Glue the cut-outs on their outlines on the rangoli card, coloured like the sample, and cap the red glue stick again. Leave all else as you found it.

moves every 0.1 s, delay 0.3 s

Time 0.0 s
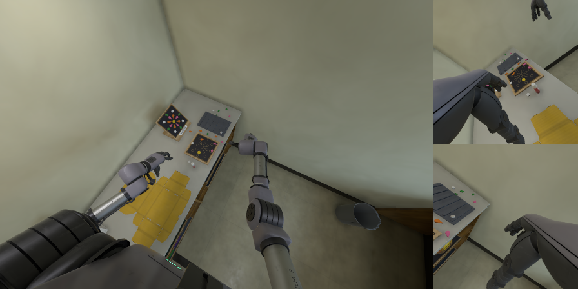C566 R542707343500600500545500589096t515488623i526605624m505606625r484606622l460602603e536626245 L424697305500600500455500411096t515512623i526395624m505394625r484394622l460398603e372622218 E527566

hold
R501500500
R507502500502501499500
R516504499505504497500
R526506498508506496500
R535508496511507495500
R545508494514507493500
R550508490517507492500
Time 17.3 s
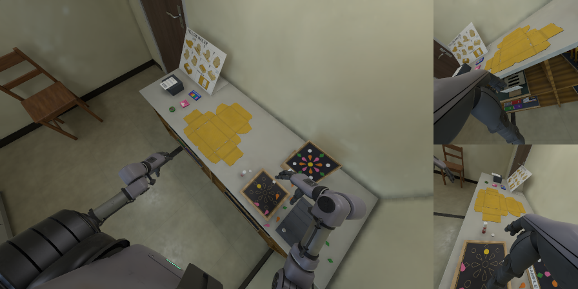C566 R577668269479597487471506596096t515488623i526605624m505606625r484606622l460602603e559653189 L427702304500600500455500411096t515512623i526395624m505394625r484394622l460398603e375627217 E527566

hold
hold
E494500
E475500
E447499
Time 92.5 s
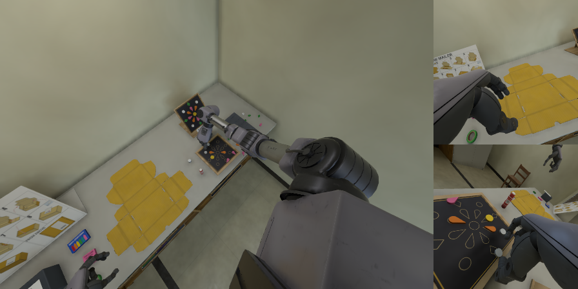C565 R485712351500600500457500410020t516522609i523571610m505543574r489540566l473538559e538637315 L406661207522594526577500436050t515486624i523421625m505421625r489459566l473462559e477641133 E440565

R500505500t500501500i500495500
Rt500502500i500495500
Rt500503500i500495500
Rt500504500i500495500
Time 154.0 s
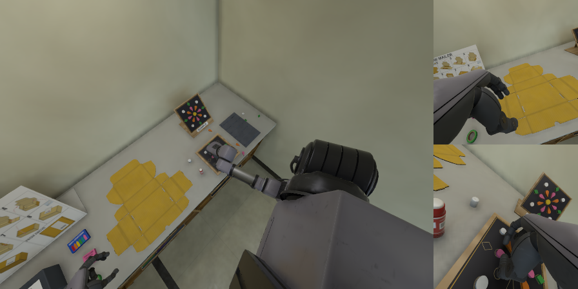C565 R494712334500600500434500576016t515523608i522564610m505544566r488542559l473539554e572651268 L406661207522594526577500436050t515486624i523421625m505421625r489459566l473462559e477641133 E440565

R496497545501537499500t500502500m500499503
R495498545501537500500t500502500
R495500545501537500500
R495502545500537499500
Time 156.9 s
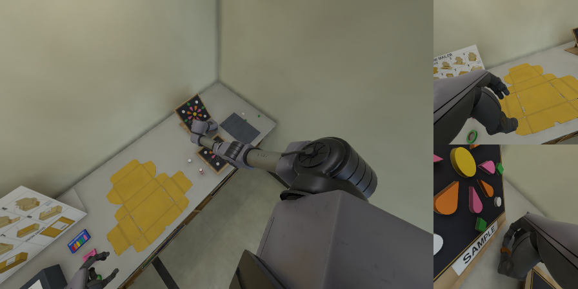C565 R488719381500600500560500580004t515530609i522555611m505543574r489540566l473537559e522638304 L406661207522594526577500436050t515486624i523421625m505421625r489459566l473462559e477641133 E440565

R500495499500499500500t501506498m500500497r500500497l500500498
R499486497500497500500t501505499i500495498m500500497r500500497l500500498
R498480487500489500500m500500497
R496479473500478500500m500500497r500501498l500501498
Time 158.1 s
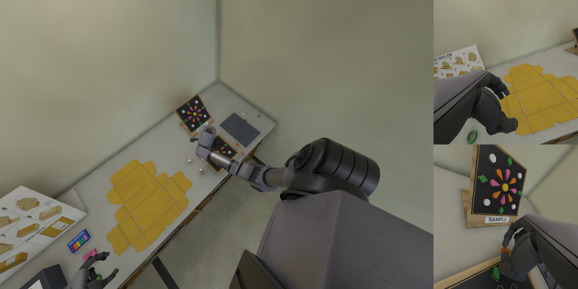C565 R485705354501600501490500599004t514531609i522555610m505545564r488542558l472539552e552653276 L406661207523594526577499436050t515486624i523421625m505421625r489459566l473462559e477641133 E440565

R492492454500462501500
R492493455500463501500
R492494455499464500500
R493495455499464500500
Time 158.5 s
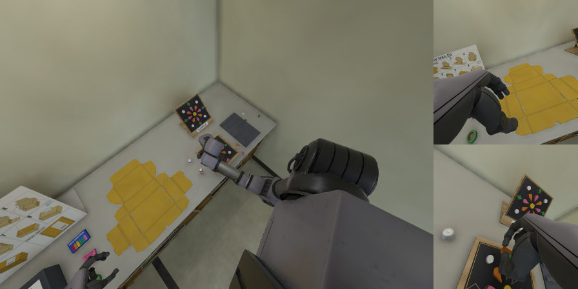C565 R482701335501600500440500580004t514531609i522555611m505545563r488542556l472540551e561653264 L406661207522594526577499436050t515486624i523421625m505421625r489459566l473462559e477641133 E440565

R492496457499465500500
R493498461499468500500
R494502470499475500500
R496507480499484500500
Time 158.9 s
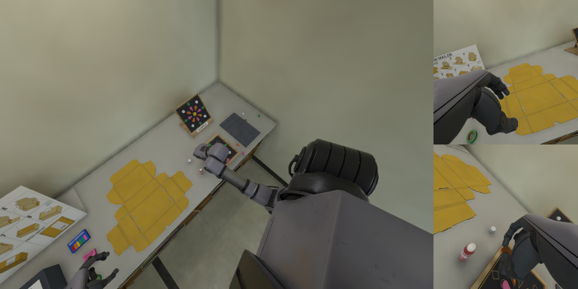C565 R479698316501600501408500539004t514531609i522555611m505545563r488542556l472540551e563652255 L406661207522594526577499436050t515486624i523421625m505421625r489459566l473462559e477641133 E440565

R499510491499493500500
R500507497
R500504499499499500500
R500503499
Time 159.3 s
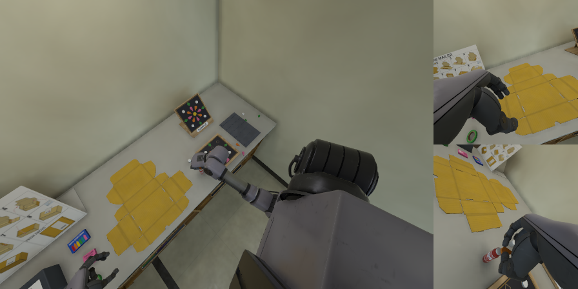C565 R477699305500600501400500509004t514531609i522555611m505545563r488542556l472540551e562651253 L406661207522594526577499436050t515486624i523421625m505421625r489459566l473462559e477641133 E440565

R501501499
R501498499
R503495502
R506492506500501500500
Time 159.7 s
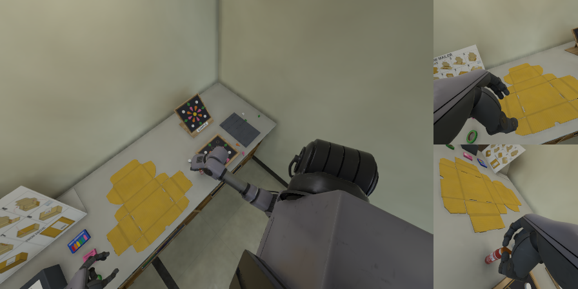C565 R477700305500600501400500508004t514531608i522555610m505545563r488542556l472540551e562652253 L406661207522594526577500436050t515486624i523421625m505421625r489459566l473462559e477641133 E440565

R514496514500503500500t503508497i499491495r500501499
R525503522500504500500
R532512528500504500500
R535521531500505500500t502507497i499492495
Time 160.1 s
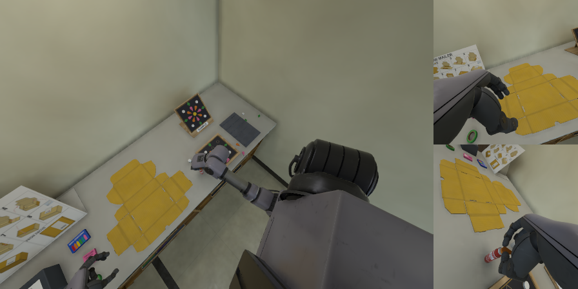C565 R479698306500600500400500509004t514531609i522555610m505545563r488543556l472540551e566652256 L406661207522594526577500436050t515486624i523421625m505421625r489459566l473462559e477641133 E440565

R533525530500505500500t502505498i499494497
R530524527500505500500i500495497m500500502r500499502l500499501
R524520521
R517515514500502500500m500499503r500499503l500499502
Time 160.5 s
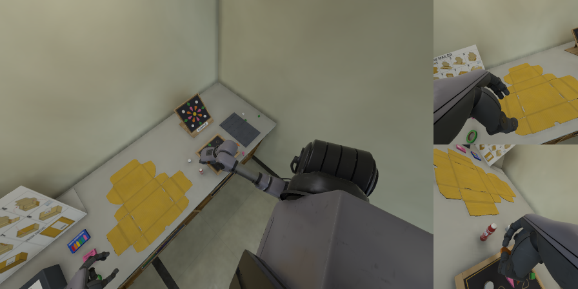C565 R492704318500600500401500515004t515531609i522555610m505545563r488543556l472540551e582648271 L406661207522594526577500436050t515486624i523421625m505421625r489459566l473462559e477641133 E440565

R509509508r500499502
hold
hold
hold
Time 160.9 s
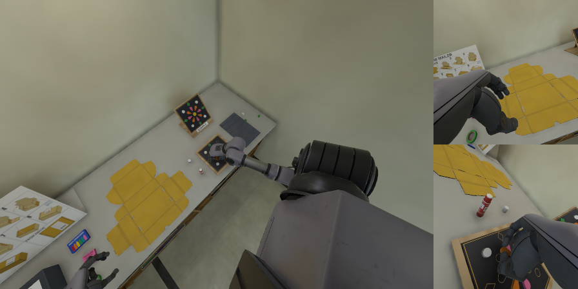C565 R501712326501600500402501520004t516530609i522555611m505544565r488542558l473539553e589645278 L406661207522594526577500436050t515486624i523421625m505421625r489459566l473462559e477641133 E440565

hold
R500501500
hold
R500500500
hold
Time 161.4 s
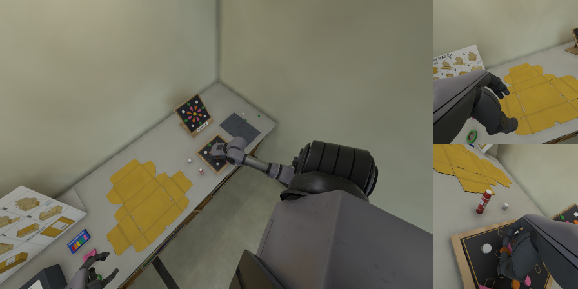C565 R501712327500600500402500520004t516530609i522555611m505544566r488542559l473539553e589645278 L406661207522594526577500436050t515486624i523421625m505421625r489459566l473462559e477641133 E440565

R500502500500499500500
R501506500500497500500
R501508500500496501500
R500508500
R500508500500499500500
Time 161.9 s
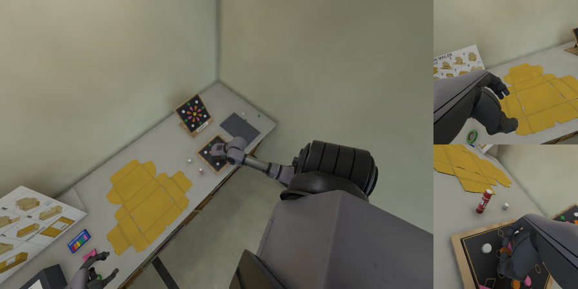C565 R501713327500600500402500519004t516530609i522555610m505544566r488542559l473539553e589645279 L406661207522594526577500436050t515486624i523421625m505421625r489459566l473462559e477641133 E440565

R500507499
R500504500
hold
Rt501506499i500494497
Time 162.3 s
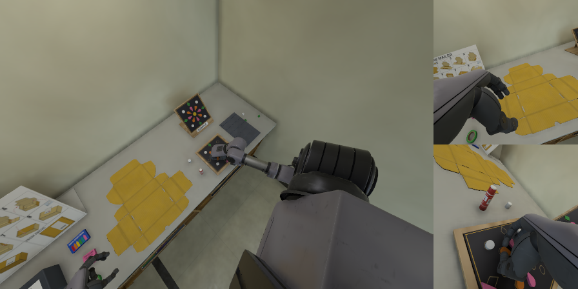C565 R501716327500600500401500515004t516530609i522555610m505544566r488542559l473539553e588646279 L406661207522594526577500436050t515486624i523421625m505421625r489459566l473462559e477641133 E440565

Rt501507498m500501499r500501499l500501499
Rt501508498i500493496m500501498r500501498l500501498
Rt501504499i500496498m500500499r500500499l500500499
Rt501500500i500499500m500499501r500499501l500499501
R501501499t500499500i500501500
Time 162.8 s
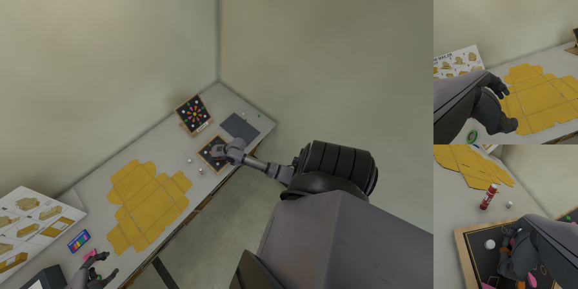C565 R501716327500600500401500515005t516530608i522555610m505545565r488543558l472540552e588646279 L406661207522594526577500436050t515486624i523421625m505421625r489459566l473462559e477641133 E440565

Rt500499500
R500499499t500498500i500502500
R500497500t500498500i500502500
R501493501500501500500t500495500i501506500m500500502r500500501l500500501
R503488500500502500500t500493500i501511499m500500505r500499504l500499503
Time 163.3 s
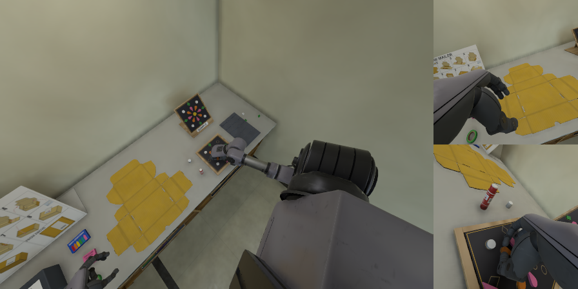C565 R501716326500600500401500515006t516529608i522556610m505543566r488541559l473539553e588646279 L406661207522594526577499436050t515486624i523421625m505421625r489459566l473462559e477641133 E440565

R511486500500508500500t499491500i501513499m500500506r500499505l500499504
R522489499500517500500i501510500m500500505r500499505l500499504
R530494499500522500500t500497500m500500503l500500503
R531498499500523500500t500501500m500500502r500500502l500500502
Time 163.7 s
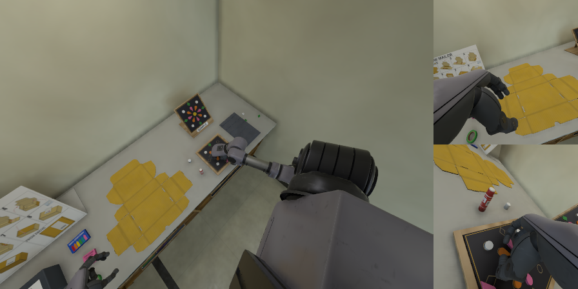C565 R503712327500600500402500520018t516522608i523566609m505543570r489541562l473538556e592644279 L406661207522594526577500436050t515486624i523421625m505421625r489459566l473462559e477641133 E440565

R525499500501519500500t500502500
R517501500501513500500t500502500
R510502499500508500500
R504502500
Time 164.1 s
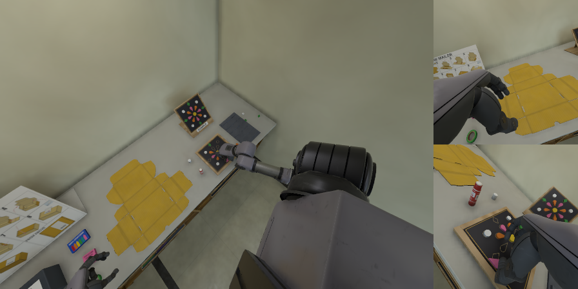C565 R515710327500600500413500549023t515520608i523572610m505543574r489540566l473538559e601639272 L406661207522594526577499436050t515486624i523421625m505421625r489459566l473462559e477641133 E440565

hold
hold
hold
hold
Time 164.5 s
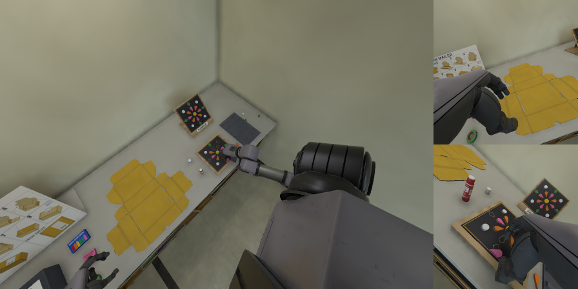C565 R518711327500600500417500555022t516521608i523572610m505543574r489540566l473538559e603638270 L406661207522594526577500436050t515486624i523421625m505421625r489459566l473462559e477641133 E440565

R500506500500502500500t500503500i500496500
R500511500t500504500i500495500
R500512500500502500500t500504500i500495500
R501510500t500503500i500495500
R501507500i500495500
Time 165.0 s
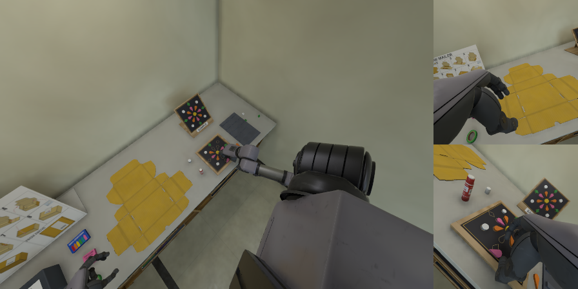C565 R518712327500600500418500557019t516522608i523570610m505543574r489540566l473538559e601639269 L406661207522594526577500436050t515486624i523421625m505421625r489459566l473462559e477641133 E440565

R500504500t500502500i500495500
Rt500502500i500495500
Rt500503500i500495500
R500500500t500504500i500495500
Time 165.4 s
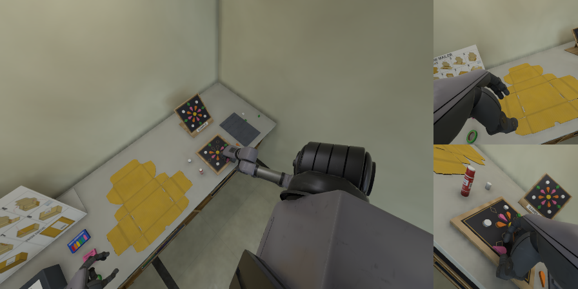C565 R518716327500600500418500558012t516526608i522563610m505543574r489540566l473538559e600640269 L406661207522594526577500436050t515486624i523421625m505421625r489459566l473462559e477641133 E440565

Rt500504500i500495500
Rt500504500i500495500
Rt500501500i500499500
Rt500502499i500498498
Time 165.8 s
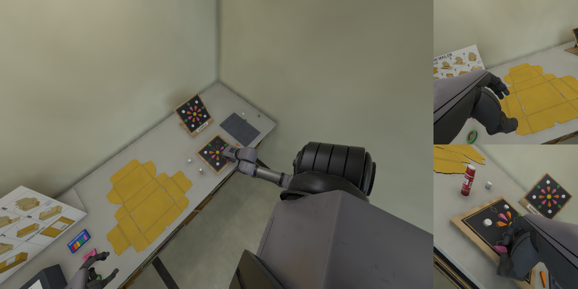C565 R518716327500600500418500558006t516530609i522557610m505543574r489540566l473538559e600640269 L406661207522594526577500436050t515486624i523421625m505421625r489459566l473462559e477641133 E440565

Rt501503498i500496497m500500498r500500498l500500498
R500500500m500500497r500500497
R497492499500499500500t501505498i500494497m500500497l500500497
R492484496500497500500t501507498m500500497r500500497
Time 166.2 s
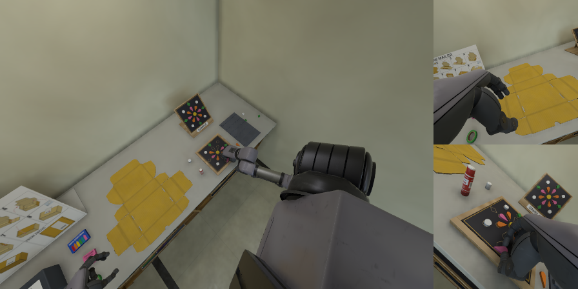C565 R518716327500600500418500558004t515531608i522556610m505543574r489540566l473538559e600640269 L406661207522594526577500436050t515486624i523421625m505421625r489459566l473462559e477641133 E440565

R478478489500492500500i500493497m500500497r500500497l500500498
R465478483500487500500t501508497i499492496m500500497l500500498
R455477478500484500500m500500497r500500497l500500498
R452477476500482500500
